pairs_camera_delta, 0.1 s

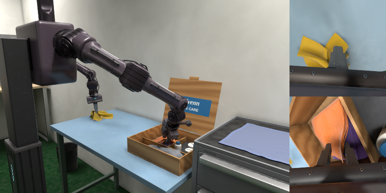R 116 234 1129, -17 69 71, 24 72 -65, 28. L -373 111 1588, 8 96 28, -93 17 -32, 0. Base. Camera 523, 0 -98 -21

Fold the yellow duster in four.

R: position x=-1 y=-2 z=+2 rotation rx=+0.0 ry=-0.1 rz=-0.1 | L: position x=+0 y=+0 z=+0 rotation rx=+0.0 ry=+0.0 rz=-0.1 | base forward=+0 left=+0 turn_left=+0.0
